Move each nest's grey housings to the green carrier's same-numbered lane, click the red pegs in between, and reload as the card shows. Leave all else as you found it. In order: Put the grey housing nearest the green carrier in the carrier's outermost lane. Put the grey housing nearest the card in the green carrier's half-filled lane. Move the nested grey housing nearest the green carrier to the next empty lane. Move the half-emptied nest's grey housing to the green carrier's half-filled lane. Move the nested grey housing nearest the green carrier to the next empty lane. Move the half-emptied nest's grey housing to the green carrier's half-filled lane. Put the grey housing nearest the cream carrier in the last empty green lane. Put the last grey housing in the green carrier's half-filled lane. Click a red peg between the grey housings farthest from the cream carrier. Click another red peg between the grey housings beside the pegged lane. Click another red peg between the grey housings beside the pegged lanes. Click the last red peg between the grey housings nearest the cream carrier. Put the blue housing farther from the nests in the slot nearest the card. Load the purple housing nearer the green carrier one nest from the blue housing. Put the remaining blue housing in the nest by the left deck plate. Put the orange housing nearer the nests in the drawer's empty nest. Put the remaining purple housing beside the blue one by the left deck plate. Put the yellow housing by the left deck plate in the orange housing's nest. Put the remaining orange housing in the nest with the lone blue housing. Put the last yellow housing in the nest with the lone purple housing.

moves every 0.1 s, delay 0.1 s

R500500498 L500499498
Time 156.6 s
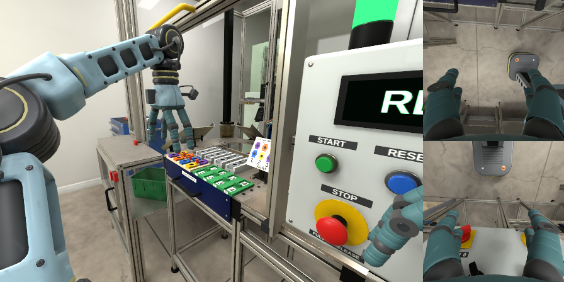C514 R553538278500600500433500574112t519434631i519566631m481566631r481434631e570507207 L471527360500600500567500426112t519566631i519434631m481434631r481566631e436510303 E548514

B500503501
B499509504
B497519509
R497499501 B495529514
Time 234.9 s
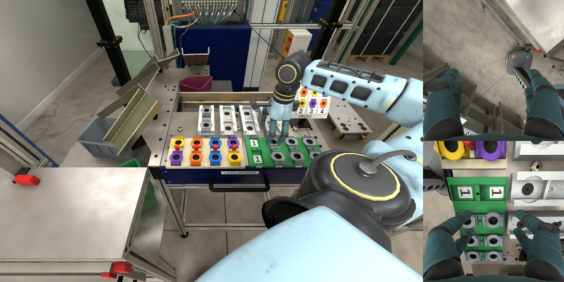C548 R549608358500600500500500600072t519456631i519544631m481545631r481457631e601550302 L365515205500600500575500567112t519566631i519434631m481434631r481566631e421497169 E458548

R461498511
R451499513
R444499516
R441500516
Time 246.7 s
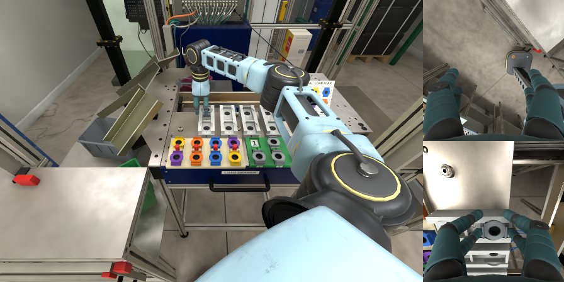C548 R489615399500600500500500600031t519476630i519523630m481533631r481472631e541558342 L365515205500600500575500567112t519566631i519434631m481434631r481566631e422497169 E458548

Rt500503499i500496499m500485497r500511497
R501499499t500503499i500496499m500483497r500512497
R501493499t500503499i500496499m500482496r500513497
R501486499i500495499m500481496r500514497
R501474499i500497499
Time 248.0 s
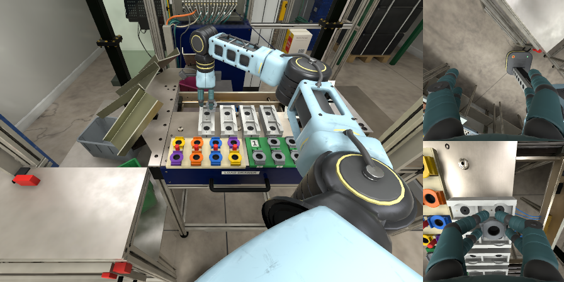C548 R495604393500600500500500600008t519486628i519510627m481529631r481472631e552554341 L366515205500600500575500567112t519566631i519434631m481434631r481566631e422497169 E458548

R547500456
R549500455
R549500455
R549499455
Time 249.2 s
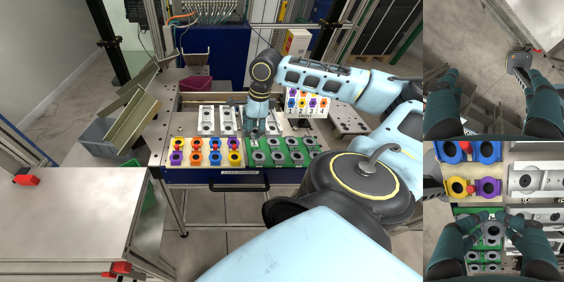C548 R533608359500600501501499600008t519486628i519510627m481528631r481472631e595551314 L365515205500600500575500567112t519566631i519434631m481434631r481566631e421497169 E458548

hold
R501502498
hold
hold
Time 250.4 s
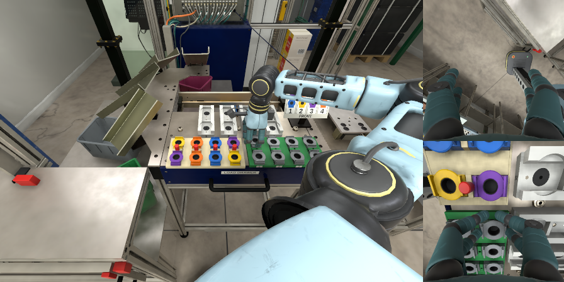C548 R534617358500600500500500600008t519486628i519510627m481528631r481472631e595551313 L365515205500600500575500567112t519566631i519434631m481434631r481566631e421497169 E458548

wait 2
Rm500481495
Rt500495501i500505502m500486497r500514497
Rt500488503i500515504m500496499r500503499
Rt500483503i500521504m500503500r500496500
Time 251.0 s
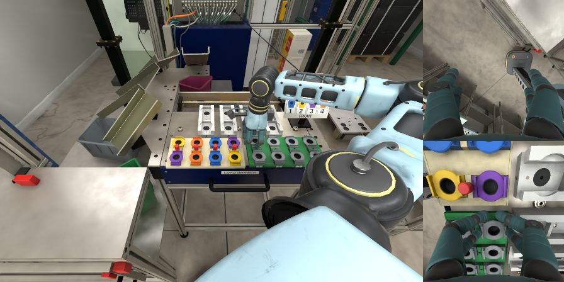C548 R534618358500600500500500600013t519483629i519512627m481529631r481472631e595551313 L365515205500600500575500567112t519566631i519434631m481434631r481566631e421497169 E458548

Ri500518503m500504500r500496500
Rm500504500r500496500
Rt500497500
Rm500501500r500499500
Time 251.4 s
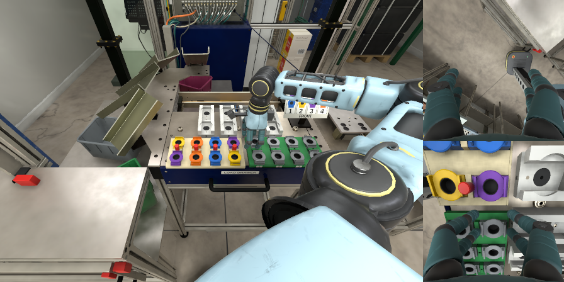C548 R534618358500600500500500600046t519469631i519530631m481532631r481468631e595551314 L365515205500600500575500567112t519566631i519434631m481434631r481566631e421497169 E458548

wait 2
R501492499t500503500i500496500m500496500r500504500
R501483499t500506499i500490498m500491499r500509499e502503499
R501473499t500510498i500484496m500484497r500516497
R500469499500499500500t500499500i500503500m500501500r500499500
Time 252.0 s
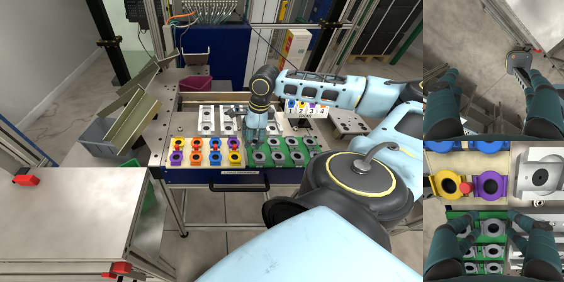C548 R534616358500600500500500600042t519470631i519528631m481530631r481470631e595551313 L365515205500600500575500567112t519566631i519434631m481434631r481566631e421497169 E458548

R499474498500496500500
R497482498500491500500
R495490498500483500500i500504501
R492496497500475500500
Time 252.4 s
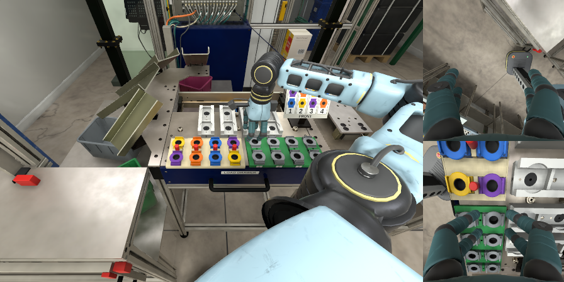C548 R533608358500600500496500600043t519470631i519529631m481529631r481471631e595552313 L365515205500600500575500567112t519566631i519434631m481434631r481566631e421497169 E458548

R489498496500466500500
R487499495500458500500
R485499494500452500500
R484500494500449500500
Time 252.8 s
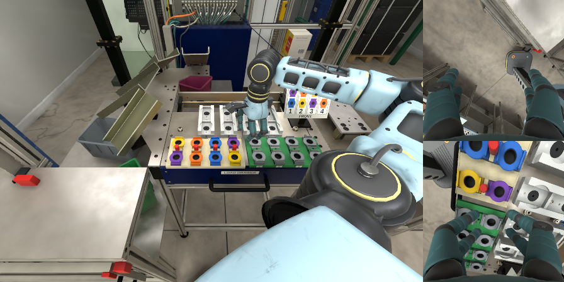C548 R530607357500600500465500594045t519469631i519530631m481530631r481470631e594552315 L365515205500600500575500567112t519566631i519434631m481434631r481566631e421497169 E458548

R483500494500448500500
R483500494500447500500
R483499494500448500500
R484500494500451500500
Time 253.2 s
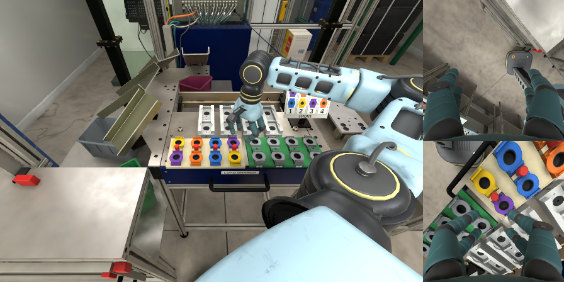C548 R525607355500600500421500562045t519469631i519530631m481530631r481470631e592552318 L365515205500600500575500567112t519566631i519434631m481434631r481566631e422497169 E458548

R486504495500457500500
R488508496500464500500
R491511497500473500500
R494511497500481500500
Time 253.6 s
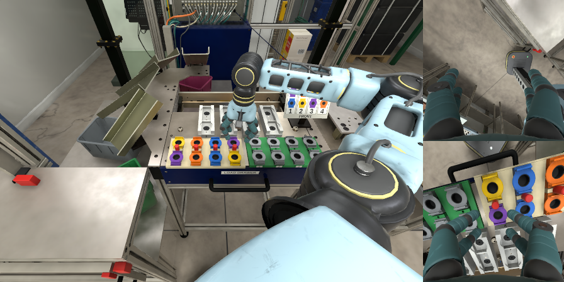C548 R520608354500600500401500517045t519469631i519530631m481530631r481470631e589552321 L365515205500600500575500567112t519566631i519434631m481434631r481566631e422497169 E458548

R497508498
hold
R500502499500498501500
hold
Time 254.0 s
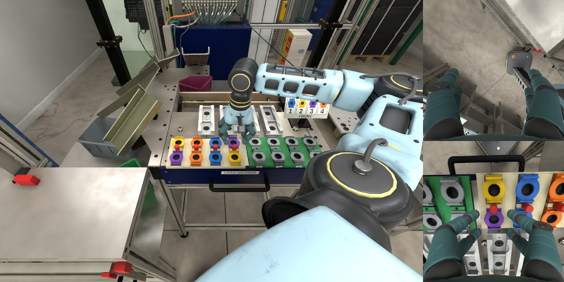C548 R519611354501600500400501501045t519469631i519530631m481530631r481470631e588553322 L365515205500600500575500567112t519566631i519434631m481434631r481566631e422497169 E458548

R501500499
hold
R501501499t500506500i500494500m500494500r500506500
R500509499t500512500i500488500m500488500r500512500
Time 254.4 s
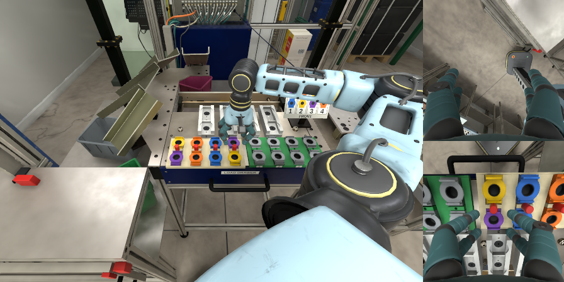C548 R519611354500600500400500500045t519469631i519530631m481530631r481470631e588553322 L365515205500600500575500567112t519566631i519434631m481434631r481566631e422497169 E458548

R500517498t500512500i500488500
R500517498t500512500i500487500m500488500r500512500
Rt500508500m500491500r500509500
Rt500503499i500494498m500495499r500506499
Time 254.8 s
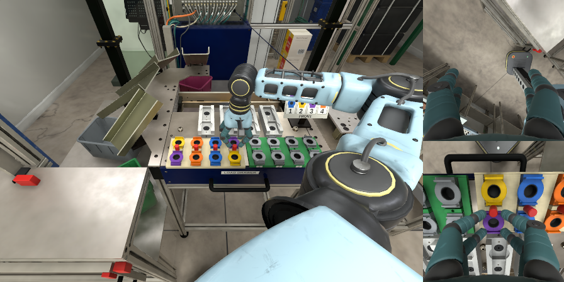C548 R519615353500600500400500500019t519482631i519518631m481519631r481481631e588553322 L365515205500600500575500567112t519566631i519434631m481434631r481566631e422497169 E458548

Rt500506498i500490496m500490497r500510497
Rt500508496i500487494m500489495r500511495
Rt500508497i500488495
Rt500508497i500488495m500494497r500506497
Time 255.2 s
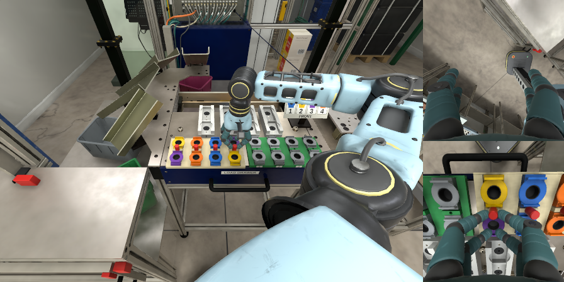C548 R519616353500600500400500500011t519486630i519514630m481508629r481492629e588553322 L365515205500600500575500567112t519566631i519434631m481434631r481566631e422497169 E458548

Rm500496499
Rr500504499
R501498500
R501493500
R501486500
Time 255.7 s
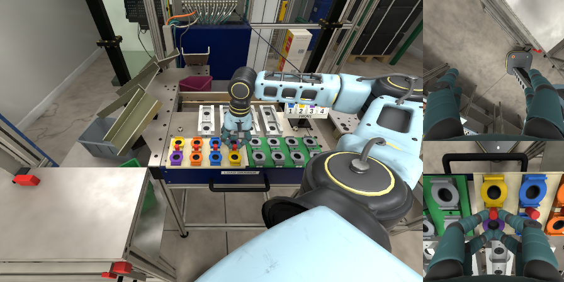C548 R519616353500600500400500500011t519487630i519514630m481507628r481494628e588553322 L365515205500600500575500567112t519566631i519434631m481434631r481566631e422497169 E458548

R500478499
R501475499
R506480499
R512488499
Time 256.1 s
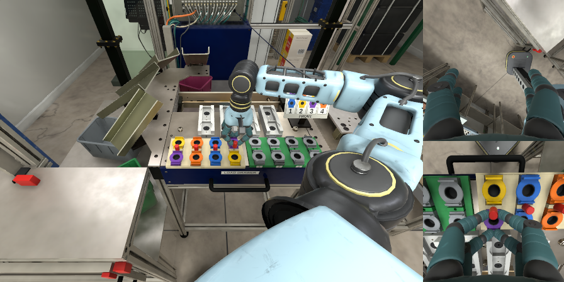C548 R519611353500600500400500500011t519487630i519514630m481507628r481494628e588553321 L365515205500600500575500567112t519566631i519434631m481434631r481566631e422497169 E458548

R522495499e513499486
R533498500e519499478
R545499500e526498468
R556499500e528498460
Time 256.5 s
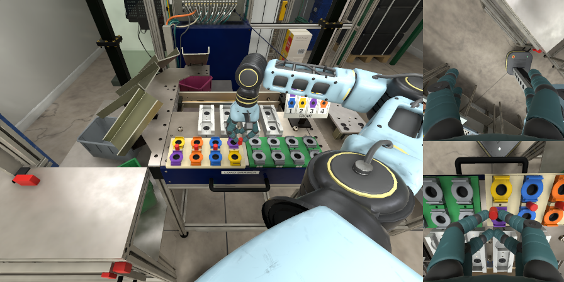C548 R524608353500600500400500500011t519487630i519514630m481507628r481494628e592552318 L365515205500600500575500567112t519566631i519434631m481434631r481566631e422497169 E458548

R563499500
R567500499
R569500500
R570500500
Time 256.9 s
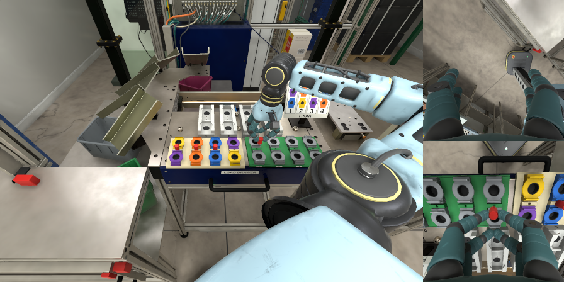C548 R542608354499600500400499500011t519487630i519514630m481507628r481494628e600551304 L365515205500600500575500567112t519566631i519434631m481434631r481566631e421497169 E458548

R570500500e515498456
R570499500e511500461
R568499500
R565500500
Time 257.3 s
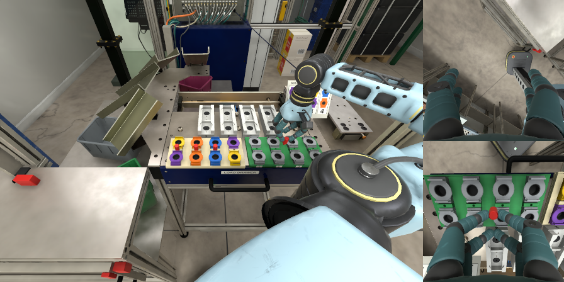C548 R563608354499600500400499500011t519487630i519514630m481507628r481494628e606550290 L365515205500600500575500567112t519566631i519434631m481434631r481566631e421497169 E458548

R557503500
R548506500
R535510500
R525513499
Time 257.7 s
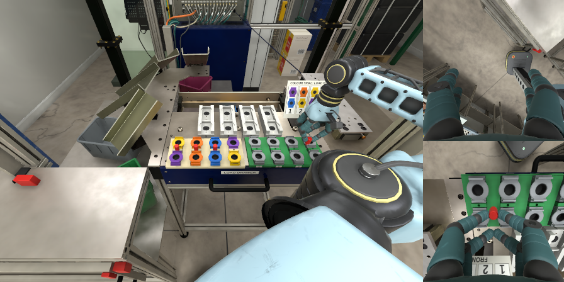C548 R581609354499600499400499500011t519487630i519514630m481507628r481494628e607550282 L365515205500600500575500567112t519566631i519434631m481434631r481566631e421497169 E458548

R514511499
hold
hold
hold
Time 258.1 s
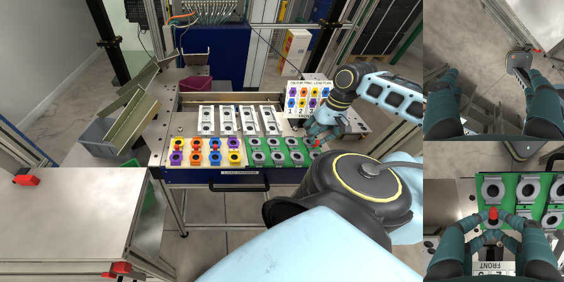C548 R588612354499600499400499500011t519487630i519514630m481507628r481494628e607550281 L365515205500600500575500567112t519566631i519434631m481434631r481566631e421497169 E458548

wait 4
R499499500
hold
hold
hold
R500502499
R500503499
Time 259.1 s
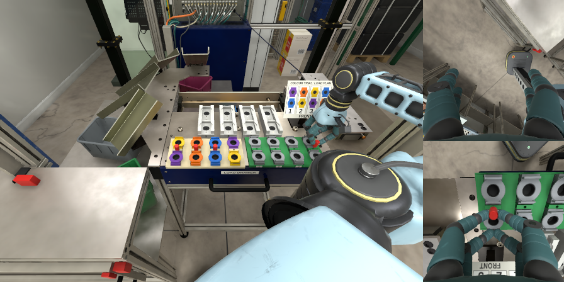C548 R588612354500600500400500500011t519487630i519514630m481507628r481494628e607550281 L365515205500600500575500567112t519566631i519434631m481434631r481566631e421497169 E458548

R500506499
R500506499
R500505499
hold
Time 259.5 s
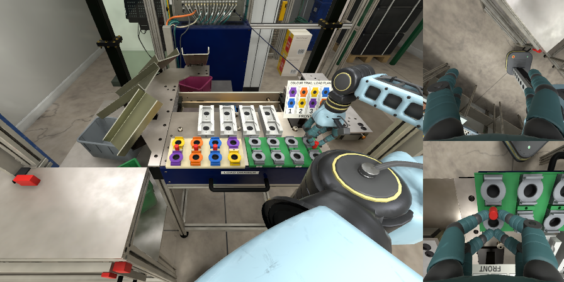C548 R588614354500600500400500500011t519487630i519513630m481507628r481494628e607550281 L365515205500600500575500567112t519566631i519434631m481434631r481566631e421497169 E458548

hold
hold
R500502500t500512496i500481492m500490495r500510495
R500503500t500515493i500476488m500485491r500515491
R500505500t500515493m500485491r500515491
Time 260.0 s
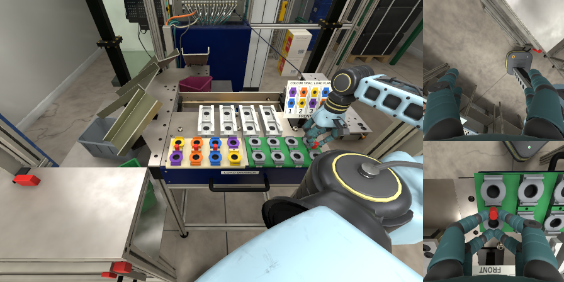C548 R588614354500600499400500500010t519487630i519513630m481506628r481494628e607550281 L365515205500600500575500567112t519566631i519434631m481434631r481566631e421497169 E458548

R500506500t500516493i500476488m500485491r500515491
R500507500t500515494i500475488m500485492
R501507500
R501508501
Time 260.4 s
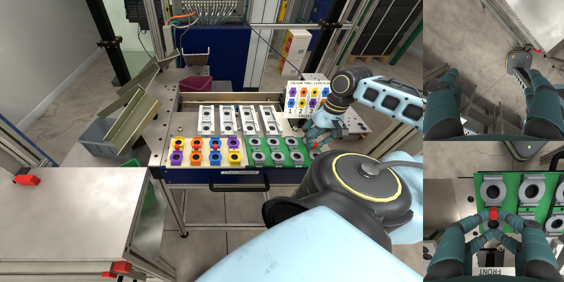C548 R588616355500600499400500500009t519488630i519513630m481505627r481495627e607550282 L365515205500600500575500567112t519566631i519434631m481434631r481566631e421497170 E458548

R501509501e500504501
R501509501e500505500
R501508501501500500500
hold
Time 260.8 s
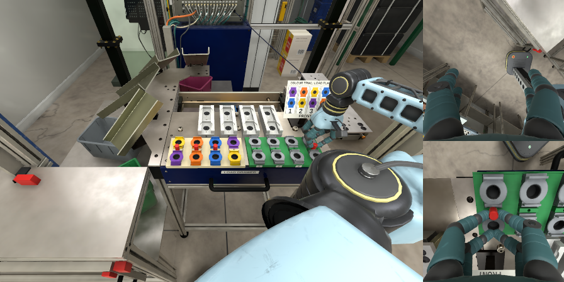C548 R588617355500600499400500500009t519488630i519513630m481506628r481495627e607550282 L365515205500600500575500567112t519566631i519434631m481434631r481566631e421497170 E458548

hold
hold
R500502500t500511495i500481491m500488494r500511494
R500500499t500504499i500493498m500496498r500504498
R500499499t500499500i500501500m500501500r500499500
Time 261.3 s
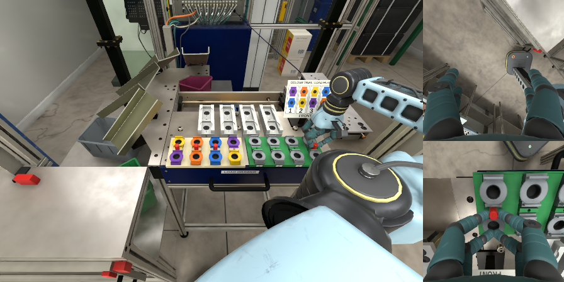C548 R588616355500600500400500500010t519487630i519513630m481506628r481495628e607550282 L365515206500600500575500567112t519566631i519434631m481434631r481566631e421497170 E458548

Rt500497500i500503500m500503500r500497500
Rt500495500i500505500m500505500r500495500
Rt500492501i500507500m500510502r500490502
Rt500494501m500511503r500489503
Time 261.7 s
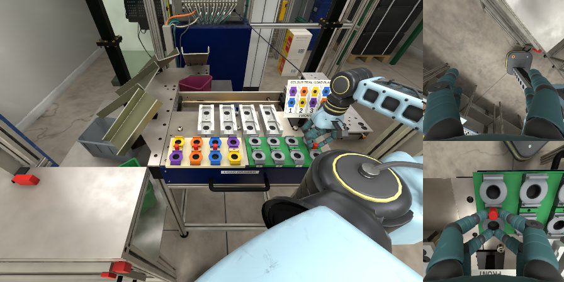C548 R588616354500600500400500500016t519484630i519516631m481509628r481491628e607550281 L365514205500600500575500567112t519566631i519434631m481434631r481566631e421497170 E458548

Rm500510502r500490502
R500498500t500495500i500506500m500511501r500489501
R500492500t500491500i500509500m500512501r500488501
R500484500m500510501r500490501
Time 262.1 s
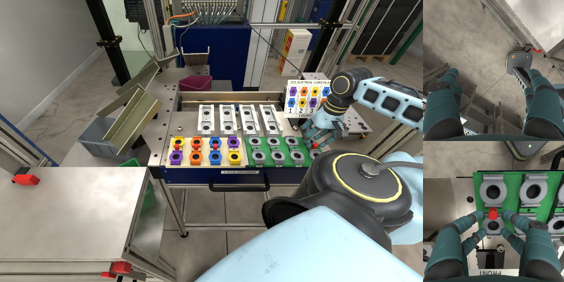C548 R588616354500600500400500500029t519477631i519522631m481521630r481479630e607550281 L365514205500600500575500567112t519566631i519434631m481434631r481566631e421497170 E458548

R500475499
R499472499
R494477499
R488486499
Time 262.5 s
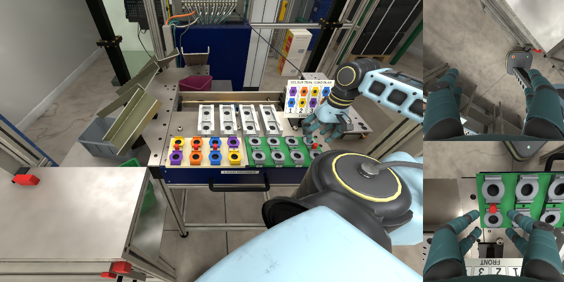C548 R588609354500600500400500500044t519469631i519530631m481530631r481470631e607549280 L365514205500600500575500567112t519566631i519434631m481434631r481566631e421497170 E458548

R477494499
R466498499
R452499499e498502517
R441500499e496503525
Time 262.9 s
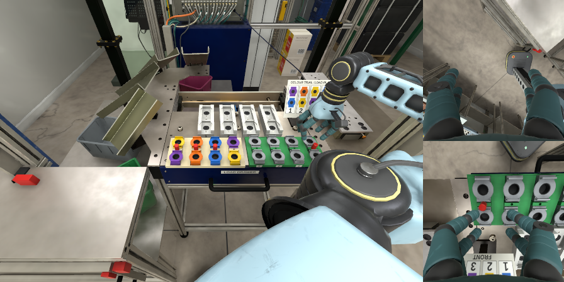C548 R582607354500600500400500500045t519469631i519530631m481530631r481470631e607548282 L365514205500600500575500567112t519566631i519434631m481434631r481566631e421497170 E458548

R433500499e494505532
R428500498
R426499498
R425499498
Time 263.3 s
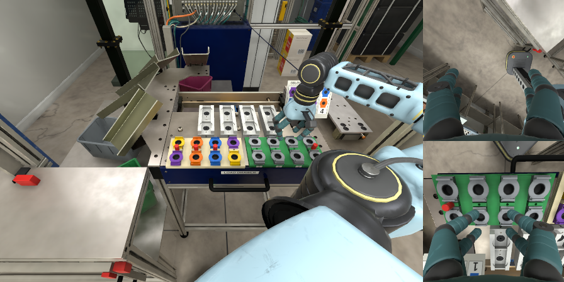C548 R563607354501600500400501500045t519469631i519530631m481530631r481470631e605550291 L365515205500600500575500567112t519566631i519434631m481434631r481566631e421497169 E458548

R425500498
R425500497
R425500497
R425499497
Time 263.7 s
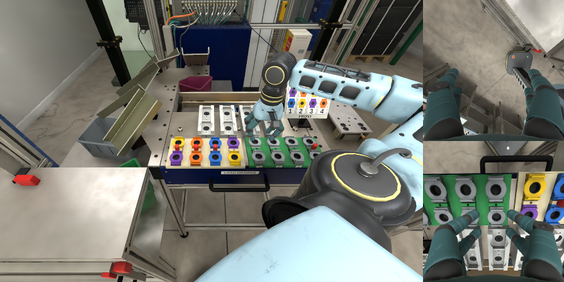C548 R537607354501600500400501500045t519469631i519530631m481530631r481470631e599551306 L365515205500600500575501567112t519566631i519434631m481434631r481566631e421497169 E458548

R427500497
R431500498
R440504498
R450508498
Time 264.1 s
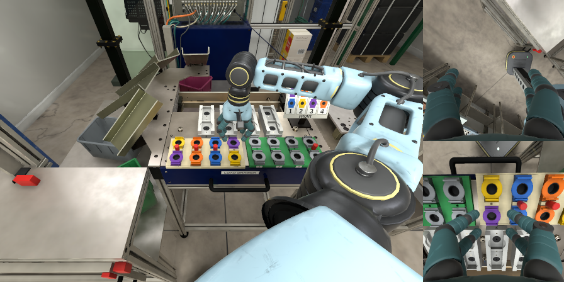C548 R515607354501600500400501500045t519469631i519530631m481530631r481470631e587553323 L365515205500600500575501567112t519566631i519434631m481434631r481566631e422497169 E458548

R463511498
R474511498
R485509499
R493505499
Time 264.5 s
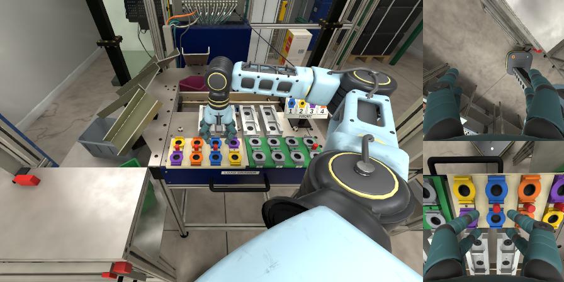C548 R504610353501600500400501500045t519469631i519530631m481530631r481470631e577555331 L365515205500600500575500567112t519566631i519434631m481434631r481566631e422497169 E458548

hold
hold
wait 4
R502499500
hold
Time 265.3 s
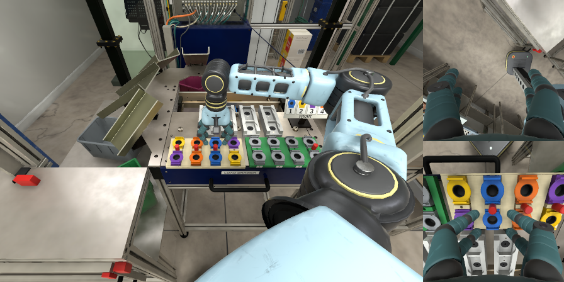C548 R502611353500600500400500500045t519469631i519530631m481530631r481470631e575556332 L365515205500600500575500567112t519566631i519434631m481434631r481566631e422497169 E458548

hold
hold
hold
R501510499t500512500i500489500m500488500r500512500
R501518499
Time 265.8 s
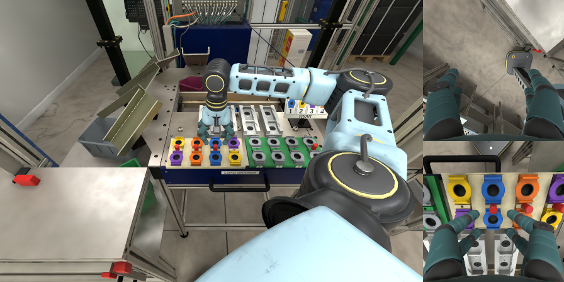C548 R502611354500600500400500500044t519470631i519530631m481530631r481470631e576556332 L365515205500600500575500567112t519566631i519434631m481434631r481566631e422497169 E458548

R501518499t500512500i500488500m500487500r500513500
Rt500512500i500488500m500488499r500512499
Rt500502500i500497500m500496499r500504499
Rt500505498i500492497m500491497r500509497
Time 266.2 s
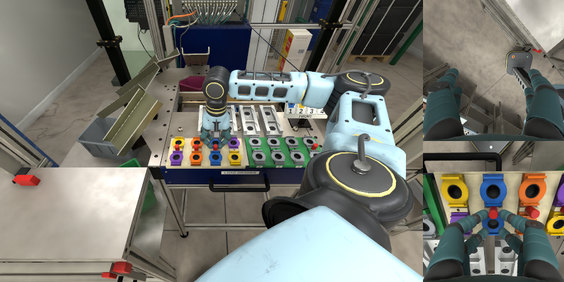C548 R502616353500600500400500500014t519486631i519516631m481515631r481485631e576556332 L365515205500600500575500567112t519566631i519434631m481434631r481566631e422497169 E458548

Rt500502500i500498500m500498500r500502500
Rt500505498i500493498m500494498r500506498
R501500499t500508498i500489497m500492497r500508497
Rt500509497i500487495m500490496r500510496
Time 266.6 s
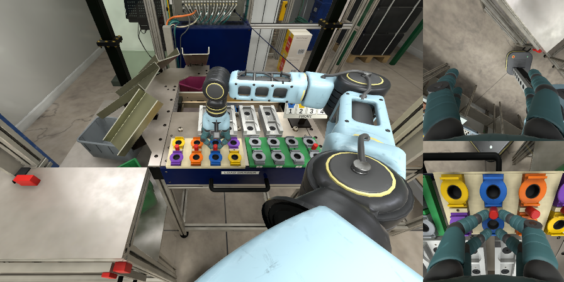C548 R502616353500600500400500500012t519486631i519515631m481511630r481489630e576557332 L365515205500600500575500567112t519566631i519434631m481434631r481566631e422497169 E458548

Rr500507497
R500499499i500487495
R500493499
R500486499
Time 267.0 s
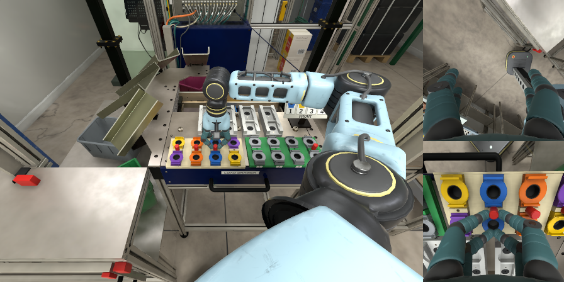C548 R502616353500600500400500500010t519488631i519514631m481506628r481494628e576557332 L365515205500600500575500567112t519566631i519434631m481434631r481566631e422497169 E458548

R500478499
R502474499
R506479499
R513488499
